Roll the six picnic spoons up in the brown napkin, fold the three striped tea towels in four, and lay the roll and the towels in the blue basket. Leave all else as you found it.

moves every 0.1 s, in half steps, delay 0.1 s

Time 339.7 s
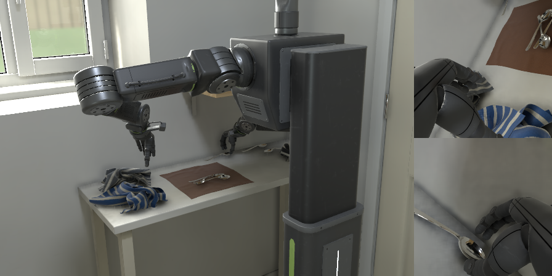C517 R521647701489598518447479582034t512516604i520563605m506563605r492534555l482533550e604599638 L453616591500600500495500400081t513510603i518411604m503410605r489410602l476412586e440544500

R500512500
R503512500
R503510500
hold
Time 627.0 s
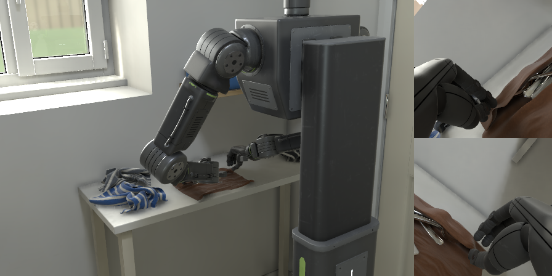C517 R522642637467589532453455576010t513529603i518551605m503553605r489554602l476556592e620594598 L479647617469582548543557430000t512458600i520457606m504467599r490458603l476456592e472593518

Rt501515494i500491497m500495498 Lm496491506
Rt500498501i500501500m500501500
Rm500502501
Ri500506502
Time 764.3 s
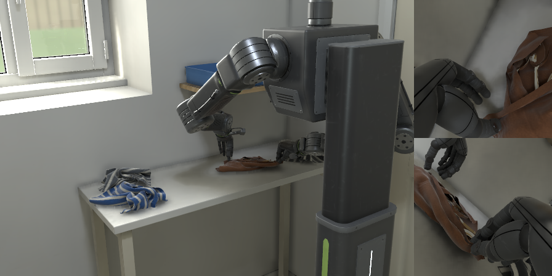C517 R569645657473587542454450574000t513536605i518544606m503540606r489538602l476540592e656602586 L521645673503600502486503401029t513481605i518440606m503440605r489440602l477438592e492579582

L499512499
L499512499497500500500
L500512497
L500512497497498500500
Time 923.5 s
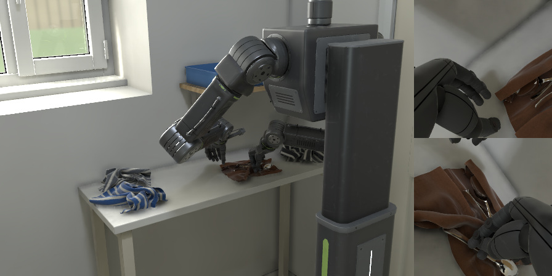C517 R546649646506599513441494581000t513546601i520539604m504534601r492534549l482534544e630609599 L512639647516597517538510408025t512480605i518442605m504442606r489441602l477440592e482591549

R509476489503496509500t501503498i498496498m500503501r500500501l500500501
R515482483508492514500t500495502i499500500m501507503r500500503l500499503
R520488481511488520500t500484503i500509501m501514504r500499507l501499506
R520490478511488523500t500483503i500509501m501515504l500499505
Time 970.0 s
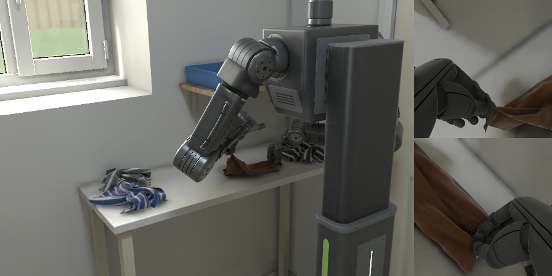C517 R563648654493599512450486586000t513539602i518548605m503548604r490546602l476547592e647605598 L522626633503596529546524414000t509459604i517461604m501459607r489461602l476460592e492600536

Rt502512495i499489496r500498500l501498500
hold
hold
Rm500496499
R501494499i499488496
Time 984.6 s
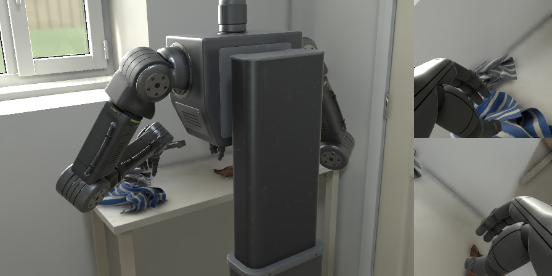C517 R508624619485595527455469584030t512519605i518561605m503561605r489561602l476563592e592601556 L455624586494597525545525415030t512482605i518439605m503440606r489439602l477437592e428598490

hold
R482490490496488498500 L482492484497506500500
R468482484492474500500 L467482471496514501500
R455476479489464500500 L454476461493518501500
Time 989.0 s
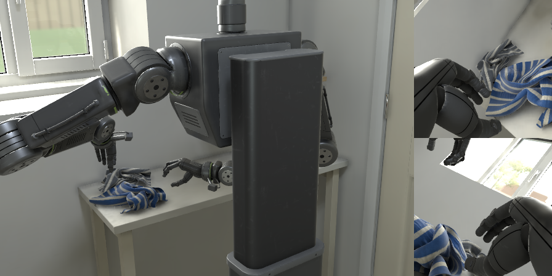C517 R468635590421559518443419513029t512518605i518560605m503560605r489560602l476562592e584602565 L428611563498599514512514402030t512482605i518439605m503440606r489439602l477437592e402565465

R473530503
R473526506
R482518504
hold
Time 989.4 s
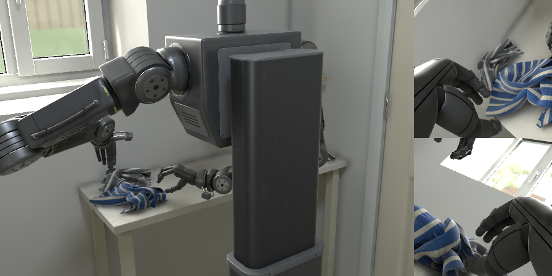C517 R463640591420557518444418513029t512518605i518560605m503560605r489560602l476562592e577604566 L428611563498599514512514402030t512482605i518439605m503440606r489439602l477437592e402565465

hold
hold
R493500501t500501500i500499500m500499500r500499500
R482502504
R474502505
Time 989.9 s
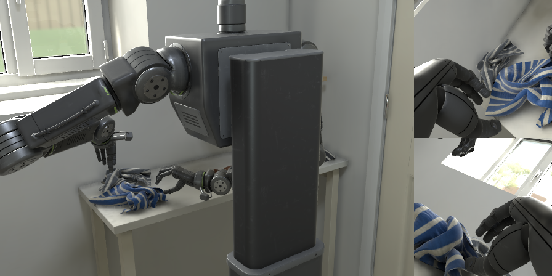C517 R461641591420557518444418513028t512519605i518559605m503560605r489560602l476562592e575605566 L428611563498599514512514402030t512482605i518439605m503440606r489439602l477437592e402564465

R473500506t500501500m500499500l501499500
R473500506
R476500506l500499500
R484500504
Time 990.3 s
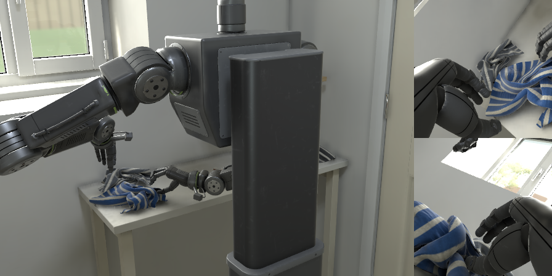C517 R456642592420557518444418513027t512520605i518559605m503559605r490559602l477561592e571605567 L428611563498599514512514402030t512482605i518439605m503440606r489439602l477437592e402565465

hold
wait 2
Rt500504500i500497500m500497500r500497500l500497500
Rt500507500i500495500m500495500r500495500l500495500
Ri500495500m500495500r500495500l500495500
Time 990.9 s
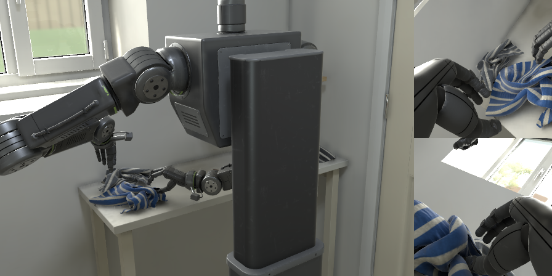C517 R455642593420557518444418513025t512520605i518558605m503558605r490559602l476560592e568605567 L428611563498599514512514402030t512482605i518439605m503440606r489439602l477437592e402564465

Rt500506500i500494500m500495500r500495500l500494500
Rt500506500i500494500m500495500r500495500l501494500
Rt500506500i500494500m500495500r500495500l501494500
Rt500506500i500494500m500495500r500495500l500494500
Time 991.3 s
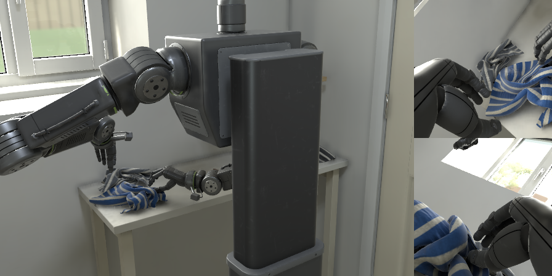C517 R455642593420557518444418513011t512528605i518551606m503551605r489552602l476553592e568605567 L428611563498599514512514402030t512482605i518439605m503440606r489439602l477437592e402564465

Rt500507500i500494500m500494500r500495500l500494500
Rt500507500i500494500m500494500r500495500l500494500
Rt500508499i500493499m500494500r500495500l500494499
Ri500492498m500493499r500495500l500494499
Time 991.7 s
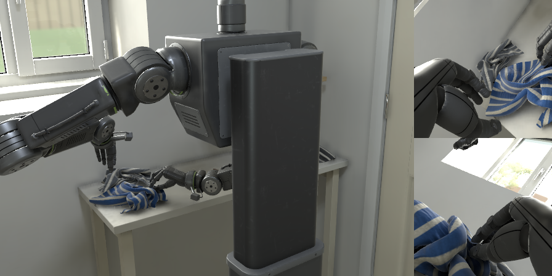C517 R455642593420557518444418513000t512533606i518546606m503546606r489546602l477545592e568605567 L428611563498599514512514402030t512482605i518439605m503440606r489439602l477437592e402564465

Rt501509498i500496499m500497498r500493500
Rt502517495i499493497m501495497
Rt503525491i498489495m501494496
Rt503529488i498486494m501492496
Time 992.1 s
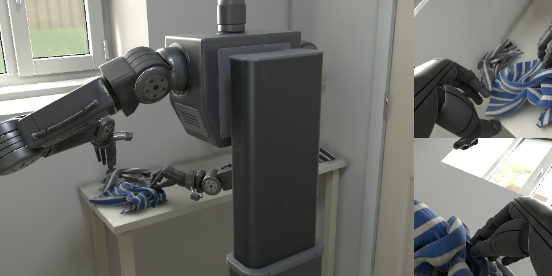C517 R455642593420557518444418513000t512535606i518544606m503544606r489539603l476540591e568605567 L428611563498599514512514402030t512482605i518439605m503440606r489439602l477437592e402564465

Ri498485494
hold
hold
hold
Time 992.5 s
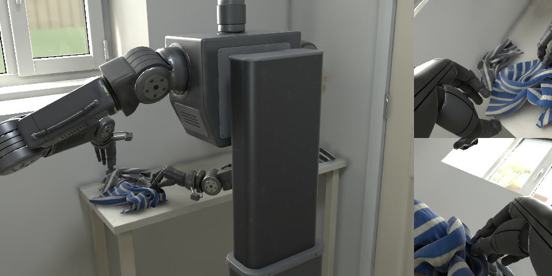C517 R455642593420557518444418513000t513537605i518543606m503544606r489538602l477539591e568605567 L428611563498599514512514402030t512482605i518439605m503440606r489439602l477437592e402564465

R503486500t503526489
R504474502
R507466504
R508464503
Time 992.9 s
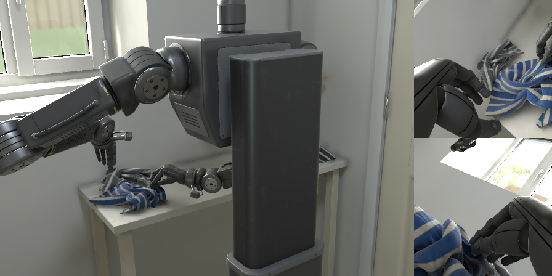C517 R455639593420557518444418513000t513537605i519543606m503544606r489538602l477539591e569605567 L428611563498599514512514402030t512482605i518439605m503440606r489439602l477437592e402564465

R508462503
R508462503
R508462503
R506464503
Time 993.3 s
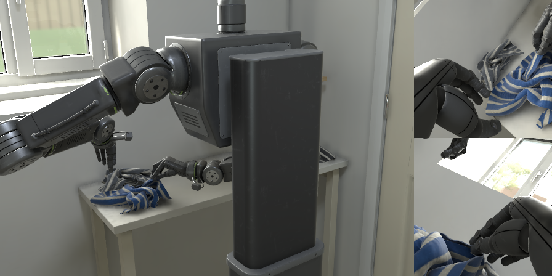C517 R456633594420558518444418513000t513537605i519543606m503544606r489538602l477539591e572605568 L428611563498599514512514402030t512482605i518439605m503440606r489439602l477437592e402564465

R504474502
hold
hold
hold
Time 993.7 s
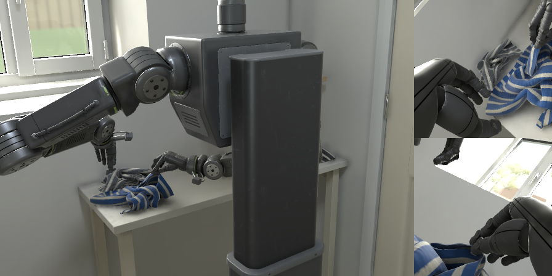C517 R456629594420557518444418513000t513537605i519543606m503544606r489538602l477539591e574604568 L428611563498599514512514402030t512482605i518439605m503440606r489439602l477437592e402564465

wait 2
R504494502500502500500
R510472505500506500500 L503498500506504500500
R517448512500510500500 L506498500508510500500
R521428513500512500500 L508498500511512500500
R522422518500512500500 L508500500514514500500
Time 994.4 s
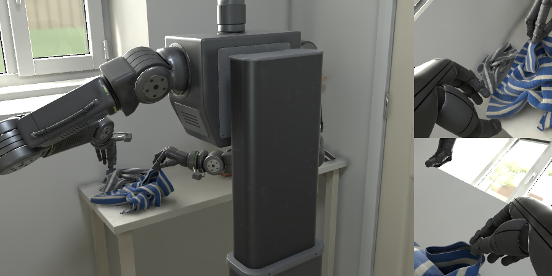C517 R458624596421558521444418515000t513537605i519543606m503544606r489538602l477539591e576605566 L429611564499599517509517402030t512482605i518439605m503440606r489439602l477437592e402564464

R522420518501514501500 L508500500514512500500
R522420518501514501500 L507500502514514500500
R522420518501514501500 L507498502514514500500
R524420519501514501500 L507498502514514500500
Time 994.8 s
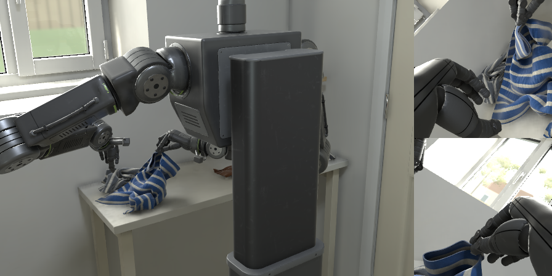C517 R461610599423558527446418519000t513537605i519543606m503544606r489538602l477539591e578606559 L430611564500597525501525403030t512482605i518439605m503440606r489439602l477437592e402563462

R525420521501514501500 L507498502513512502500
R526422522501516501500 L507500502511512500500
R526424525501516501500 L507500502510510499500
R528426526503518503500 L507500502511510497500
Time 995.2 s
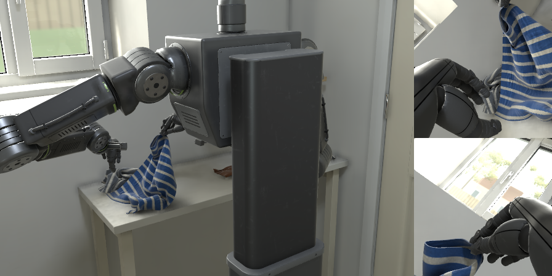C517 R465597603425557534448418523000t513537605i519543606m503544606r489538602l477539591e576608553 L431611565502595532494532406030t512482605i518439605m503440606r489439602l477437592e403562460

R529428528503518503500 L507500502511510497500
R530428529501518504500 L506500500510510499500
R530428529501518504500e473504498 L506498500510510499500
R530428529503518503500e480502514 L506498500510510499500
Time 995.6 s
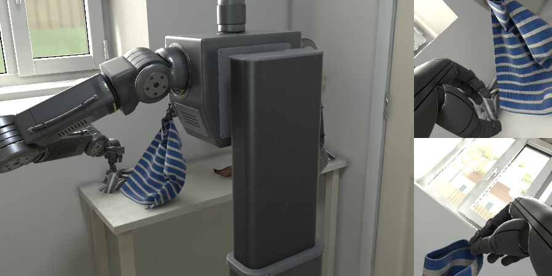C517 R470584608428556542452417528000t513537605i519543606m503544606r489538602l477539591e572609550 L432611565505592538489538408030t512482605i518439605m503440606r489439602l477437592e403561459

R530426529503518503500e482500525 L506500500510510499500
R530426529503518503500e483498535 L506500500510510499500
R529426531501518504500e483496541 L507500502510510499500
R529430528501518504500e479496536 L507500502510510499500
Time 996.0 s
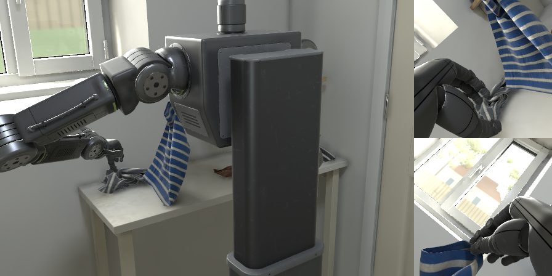C517 R475572614433554550456416532000t513537605i519543606m503543606r489538602l477539591e569609553 L432611566508590543483544412030t512482605i518439605m503440606r489439602l477437592e403561459

R521450519e481496524
L504498499
hold
hold
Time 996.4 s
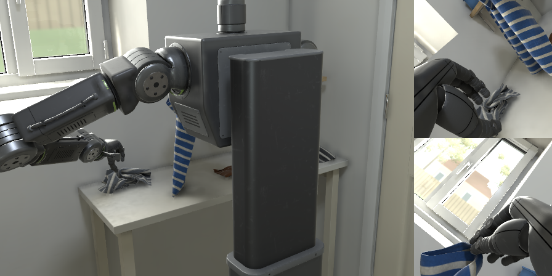C517 R478564617435553554459415534000t513537605i519543606m503543606r489538602l477539591e566608558 L433611566510588546480547414030t512482605i518439605m503440606r489439602l477437592e403560459

hold
hold
hold
hold
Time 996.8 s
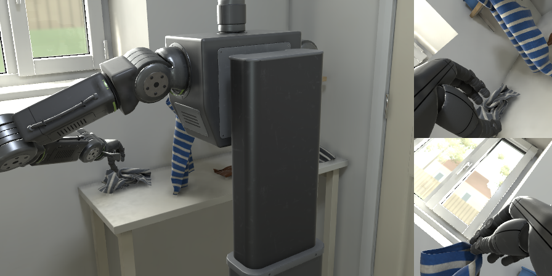C517 R478564617435553554459415534000t513537605i519543606m503543606r489538602l477539591e566608558 L433611566510588546480547414030t512482605i518439605m503440606r489439602l477437592e403560459

hold
hold
hold
hold
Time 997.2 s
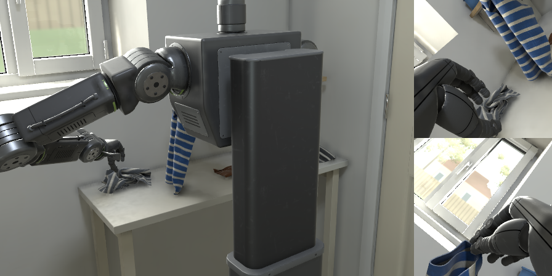C517 R478564617435553554459415534000t513537605i519543606m503543606r489538602l477539591e566608558 L433611566510588546480547414030t512482605i518439605m503440606r489439602l477437592e403560459

hold
hold
hold
hold
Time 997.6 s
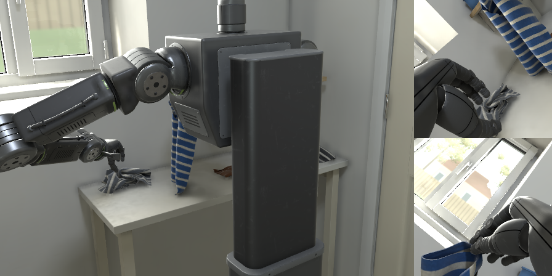C517 R478564617435553554459415534000t513537605i519543606m503543606r489538602l477539591e566608558 L433611566510588546480547414030t512482605i518439605m503440606r489439602l477437592e403560459

hold
hold
hold
hold
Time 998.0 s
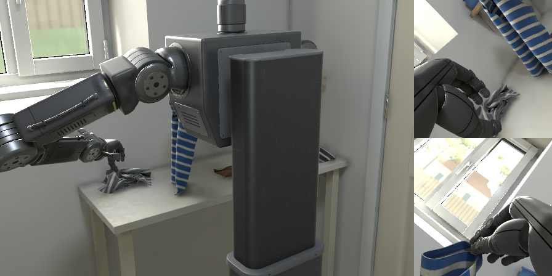C517 R478564617435553554459415534000t513537605i519543606m503543606r489538602l477539591e566608558 L433611566510588546480547414030t512482605i518439605m503440606r489439602l477437592e403560459

hold
hold
hold
hold
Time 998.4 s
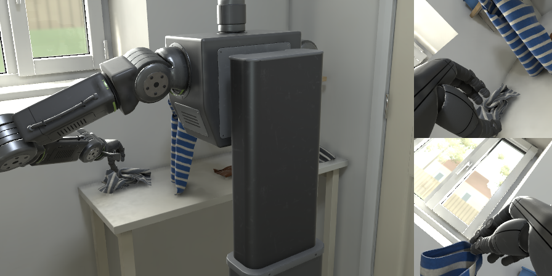C517 R478564617435553554459415534000t513537605i519543606m503543606r489538602l477539591e566608558 L433611566510588546480547414030t512482605i518439605m503440606r489439602l477437592e403560459

hold
hold
hold
hold
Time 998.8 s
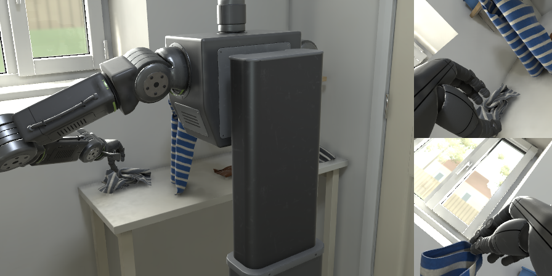C517 R478564617435553554459415534000t513537605i519543606m503543606r489538602l477539591e566608558 L433611566510588546480547414030t512482605i518439605m503440606r489439602l477437592e403560459

hold
hold
hold
hold
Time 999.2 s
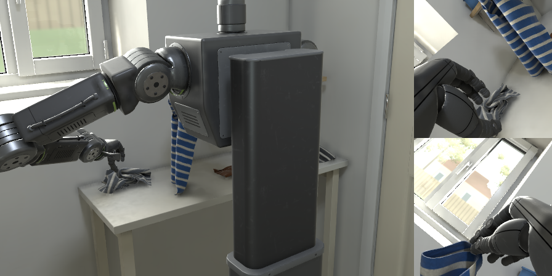C517 R478564617435553554459415534000t513537605i519543606m503543606r489538602l477539591e566608558 L433611566510588546480547414030t512482605i518439605m503440606r489439602l477437592e403560459

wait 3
R504496499500506500500e492502494 L520496503507498499500
R507494499500514500500e482504487 L537492507513494499500
R509492497500518500500 L551488507517490500500
R509492497500518500500e475506479 L552486506518486499500
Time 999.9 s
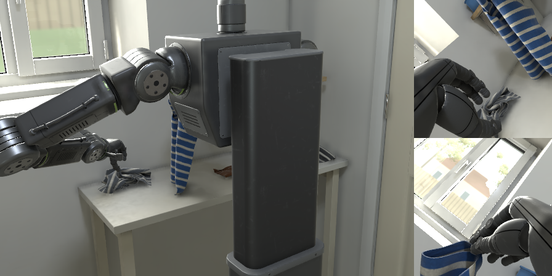C517 R478564617437553556460415535000t513537605i519543606m503543606r489538602l477539591e565609557 L435611567510587548482550415030t512482605i518439605m503440606r489439602l477437592e405564458

R509492497500518500500e476504481 L552486506518486499500
R508494500500518500500e479504484 L552488509518486499500e563576485
R508494500500518500500 L551488510518486499500e567572489
R508494500500518500500e476504484 L552488509518488499500e574572491
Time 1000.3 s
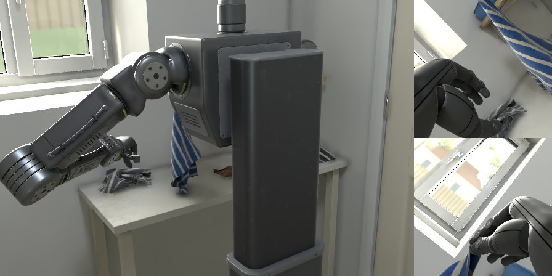C517 R479562617443553563464415539000t513538605i519543606m503542605r489538602l477539591e560609554 L444608569507581558488558420030t512482605i518439605m503440606r489439602l477437592e415577454

R509492497500518500500e478502485 L552488509518488499500
R509492497501520501500e481502488 L554488507517488500500
R509492497501518501500e478500488 L552486509518486499500
R510492499500518500500e479500490 L552488509517488498500
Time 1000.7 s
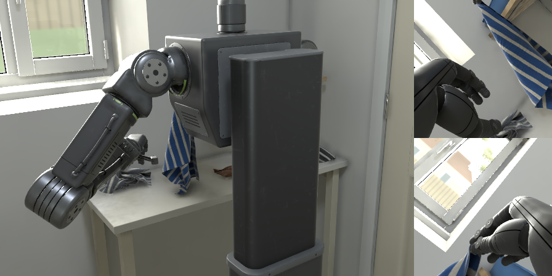C517 R480561618451553569469415543000t513538605i519543606m503542605r489538602l477539591e557610551 L452606571502574567494567426030t512482605i518439605m503440606r489439602l477437592e428589453

R507492499500518500500e478500491 L553488510517488498500
R507492499500518500500e479500492 L553488510516488499500
R507494499500518500500e480500494 L554488507517486500500
R509492497500518500500e482498495 L554488507518488499500
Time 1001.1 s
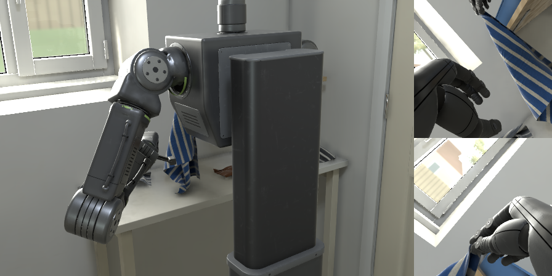C517 R482560618458553574474415546000t513538605i519543606m503542605r489538602l477539591e553610549 L461604573497567574500574433030t512482605i518439605m503440606r489439602l477437592e446599452

R509492497500518500500e482498498 L554488507518488499500
R507492499501518501500e483498500 L549488508516488499500
R506494500 L535492505511492500500
hold
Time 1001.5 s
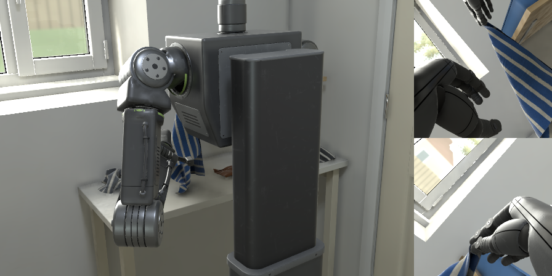C517 R483559618466553578479415549000t513538605i519543606m503542605r489538602l477539591e550610549 L469602575492559580506580441030t512482605i518439605m503440606r489439602l477437592e468603452

R501498499
hold
hold
hold
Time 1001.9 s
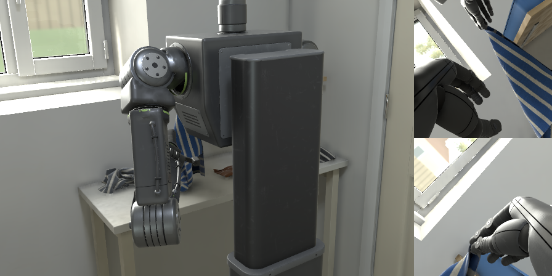C517 R483559618468553579480415549000t513538605i519543606m503541605r489538602l477539591e549610549 L472601575490557581506582443030t512482605i518439605m503440606r489439602l477437592e474603452

hold
hold
hold
hold
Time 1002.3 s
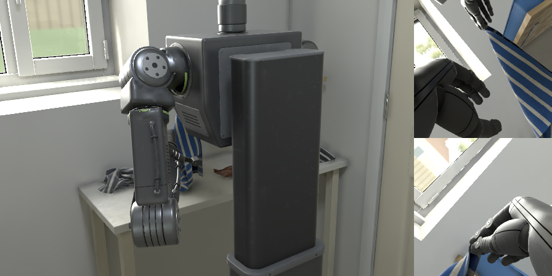C517 R483559618468553579480415549000t513538605i519543606m503541605r489538602l477539591e549610549 L472601575490557581506582443030t512482605i518439605m503440606r489439602l477437592e474603452

hold
hold
hold
hold
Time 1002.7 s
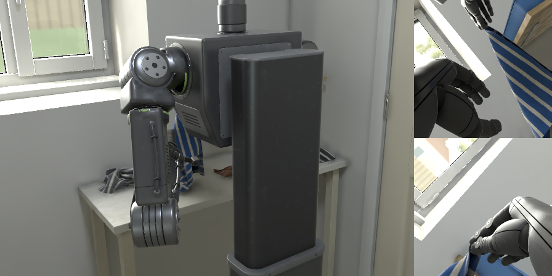C517 R483559618468553579480415549000t513538605i519543606m503541605r489538602l477539591e549610549 L472601575490557581506582443030t512482605i518439605m503440606r489439602l477437592e474603452

hold
hold
hold
hold
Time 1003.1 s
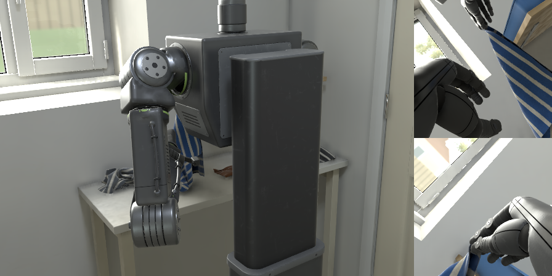C517 R483559618468553579480415549000t513538605i519543606m503541605r489538602l477539591e549610549 L472601575490557581506582443030t512482605i518439605m503440606r489439602l477437592e474603452

hold
hold
hold
hold
R493514490499498499500e513500507 L482500495493500498500
